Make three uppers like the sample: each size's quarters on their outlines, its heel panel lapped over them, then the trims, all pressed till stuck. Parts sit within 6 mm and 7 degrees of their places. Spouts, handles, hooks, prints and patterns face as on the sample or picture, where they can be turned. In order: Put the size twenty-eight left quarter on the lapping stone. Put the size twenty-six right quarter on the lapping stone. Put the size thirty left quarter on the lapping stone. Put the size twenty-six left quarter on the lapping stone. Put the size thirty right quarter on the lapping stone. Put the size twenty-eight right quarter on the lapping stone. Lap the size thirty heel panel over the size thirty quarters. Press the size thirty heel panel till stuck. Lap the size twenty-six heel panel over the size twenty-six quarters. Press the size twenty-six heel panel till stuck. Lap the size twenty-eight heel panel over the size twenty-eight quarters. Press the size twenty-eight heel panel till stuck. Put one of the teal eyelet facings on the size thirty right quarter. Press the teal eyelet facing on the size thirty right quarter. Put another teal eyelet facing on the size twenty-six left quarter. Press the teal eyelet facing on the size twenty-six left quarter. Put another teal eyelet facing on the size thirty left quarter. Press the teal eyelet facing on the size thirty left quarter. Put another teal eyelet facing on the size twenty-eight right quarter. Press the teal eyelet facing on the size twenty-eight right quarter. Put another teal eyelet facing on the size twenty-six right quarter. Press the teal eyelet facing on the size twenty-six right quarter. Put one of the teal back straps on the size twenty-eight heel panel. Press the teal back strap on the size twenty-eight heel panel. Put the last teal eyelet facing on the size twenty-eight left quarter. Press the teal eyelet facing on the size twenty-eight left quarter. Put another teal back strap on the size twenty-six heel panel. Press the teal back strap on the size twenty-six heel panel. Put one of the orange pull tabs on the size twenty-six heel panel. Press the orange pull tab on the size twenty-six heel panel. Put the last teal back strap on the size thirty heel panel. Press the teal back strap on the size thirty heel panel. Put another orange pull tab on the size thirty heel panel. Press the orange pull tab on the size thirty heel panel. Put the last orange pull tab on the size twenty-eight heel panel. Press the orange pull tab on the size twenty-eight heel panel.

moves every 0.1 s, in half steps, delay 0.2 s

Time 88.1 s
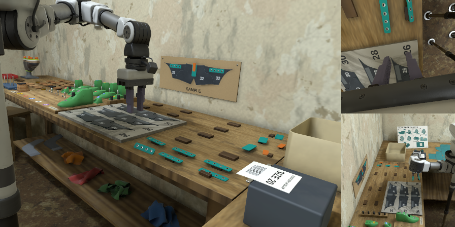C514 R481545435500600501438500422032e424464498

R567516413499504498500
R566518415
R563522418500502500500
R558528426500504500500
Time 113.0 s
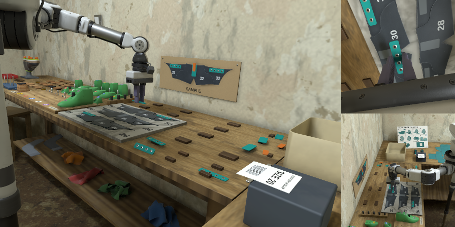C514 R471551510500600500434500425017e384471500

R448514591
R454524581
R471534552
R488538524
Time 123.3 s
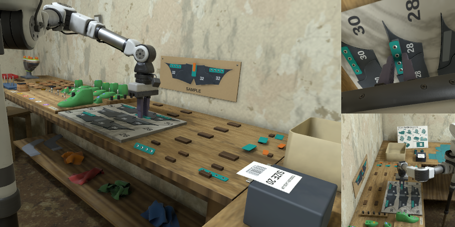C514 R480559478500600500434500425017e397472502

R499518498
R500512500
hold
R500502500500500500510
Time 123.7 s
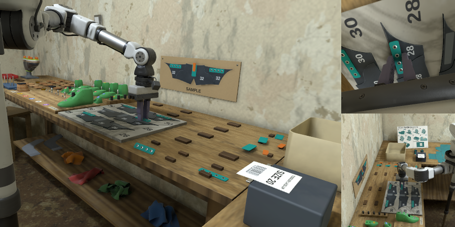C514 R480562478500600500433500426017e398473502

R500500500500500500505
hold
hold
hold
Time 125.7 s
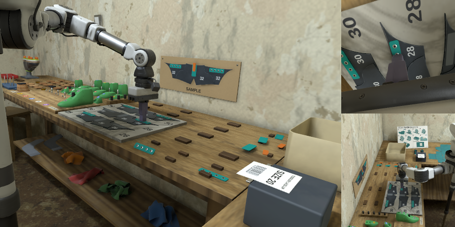C514 R480563478500600500433501426000e398474503

R526434451500500500532
R542452428
R551478415500498500500
R554494408
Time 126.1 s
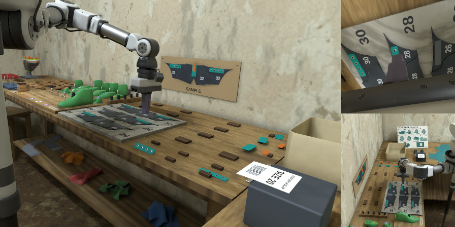C514 R485552468500600500433500426000e404468501

R553498407
R555500406
R556500408500498500500
R556500408
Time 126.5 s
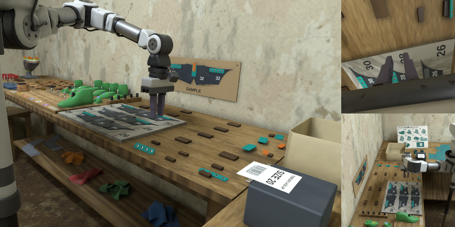C514 R497551448500600500434500425032e425468498

R553500407
R554500408
R556500408499498498500
R556502408
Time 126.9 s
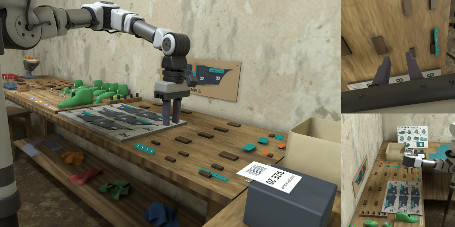C514 R509551428500600500435500424032e446470490

R554502408
R554500408
R556500408500498500500
R556500408
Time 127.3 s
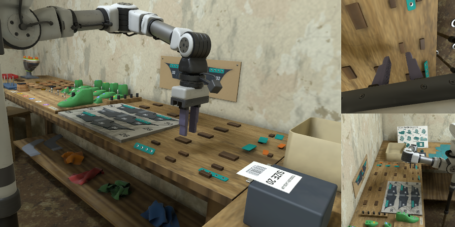C514 R520551408500600500435500424032e465472477

R554502408
R550510411
R547522421499498498500
R531532448
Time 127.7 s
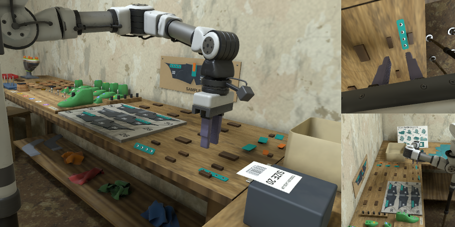C514 R532552388499600500436500423032e479475459

R513536478
R503524497
hold
hold
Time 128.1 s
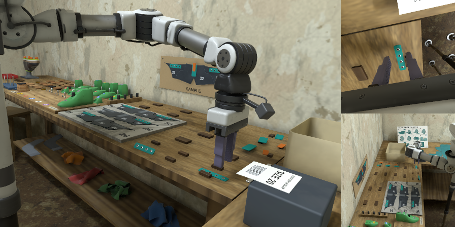C514 R536558381500600500437500422032e483480452

R500500500
R500502500500500500496
R499514498
R499528498
R500534500
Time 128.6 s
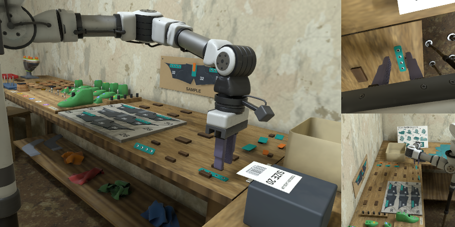C514 R536560381500600500437500423032e484480452

R499532502
R498524501
R500514500
R502506499
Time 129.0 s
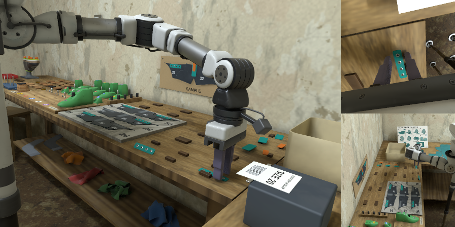C514 R536566381500600500437500422028e484483452

hold
R500504500
R500504500500500500480
hold
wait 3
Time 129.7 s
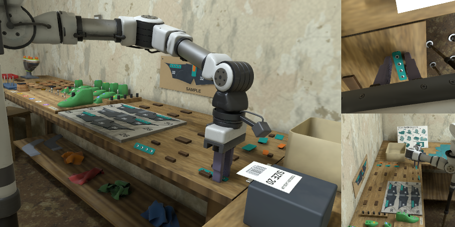C514 R536567381500600500437500423020e484484452

hold
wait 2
R501480504
R496454507
R479434522
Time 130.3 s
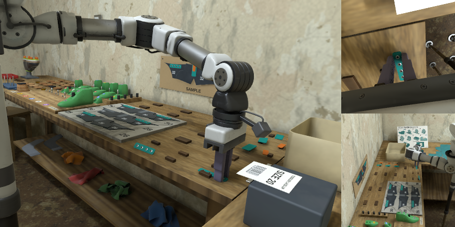C514 R536566381500600500437500423017e484483452

R460434542500502500500
R442452562
R429476573
R424492579
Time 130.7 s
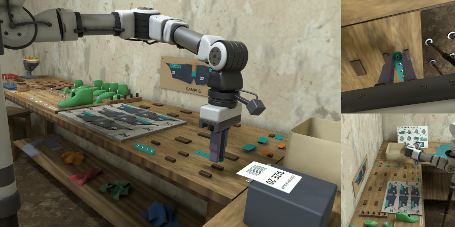C514 R530553387501600500436501423017e477475462

R425500581
R425502581501502502500
R424500579
R424500579
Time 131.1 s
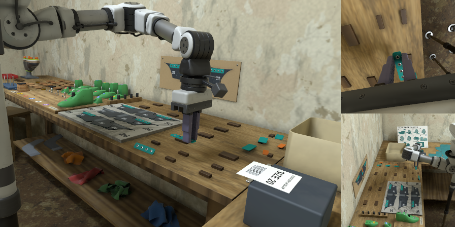C514 R514552405501600500436501423017e462470479

R424500579
R425500581
R424500579498502501500
R424500579
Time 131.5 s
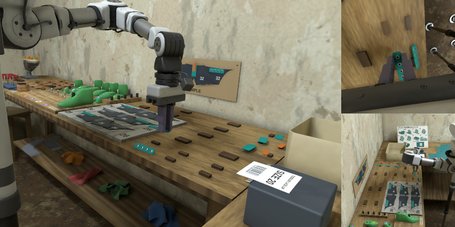C514 R498552422501600500435501424017e441467492

R426500578
R426500578
R426504578
R428512576501502502500
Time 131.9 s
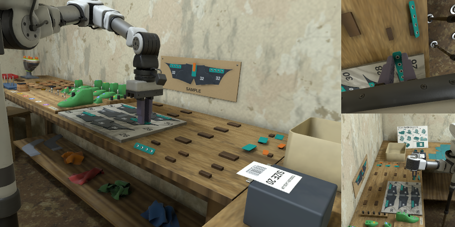C514 R481552439501600499435500424017e415465500

R434520568
R456530545
R481536522
R494526508
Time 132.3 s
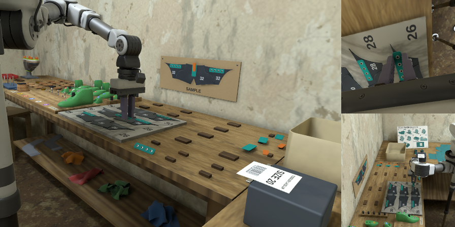C514 R467555455500600499434500425017e394465500

hold
hold
hold
R502510499
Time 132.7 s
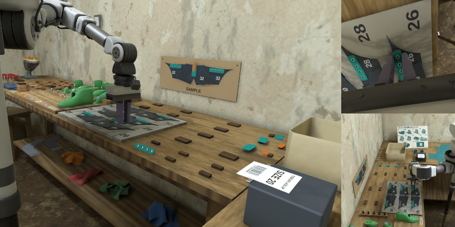C514 R465559456500600500434500425017e394466501

R501518498
R501518498
R502512499
R500508500
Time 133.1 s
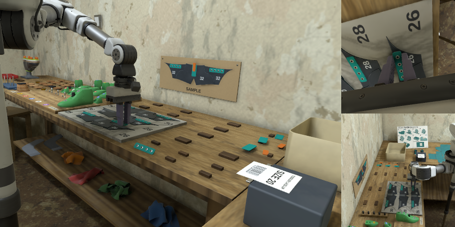C514 R465562456500600500434500425017e395468501

R500504500500500500510
R500500500500500500505
hold
hold
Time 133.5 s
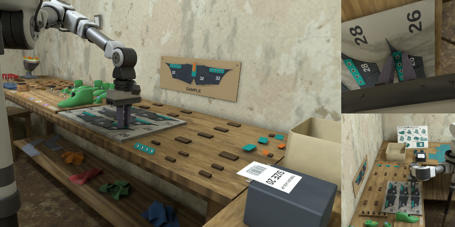C514 R465563456500600500434500425017e395469501

hold
R500494500
R497490503
R483490515
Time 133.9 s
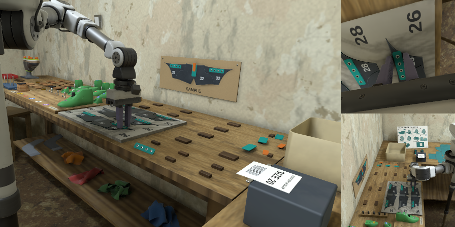C514 R465563456500600500434500425022e395469501

R471492524
R478496518
hold
hold
